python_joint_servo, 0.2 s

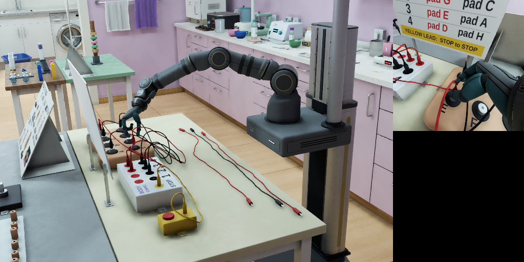R joints 34 64 10 53 48 53 -46, 637 -145 869, -1 58 -81, 100 1 0, 12, tips 12 22 105, 13 57 105, 6 36 60. Torso joints 521. Base. Camera 974 1468 1456, -33 -88 -34, -93 36 -4
arm.servo_j([0.593, 1.121, 0.169, 0.929, 0.835, 0.931, -0.799])
arm.gripper.move(0.012)
arm.move_thumb(0.012, 0.022, 0.105)
arm.move_index(0.013, 0.057, 0.105)
arm.move_middle(0.006, 0.036, 0.060)
torso.move(0.521)
base.move(0.000, 0.000, 0.000)

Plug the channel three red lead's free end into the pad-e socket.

arm.servo_j([0.389, 0.834, 0.046, 1.226, 0.695, 0.801, -0.570])
arm.gripper.move(0.010)
arm.move_thumb(0.013, 0.023, 0.105)
arm.move_index(0.013, 0.056, 0.106)
arm.move_middle(0.006, 0.036, 0.061)
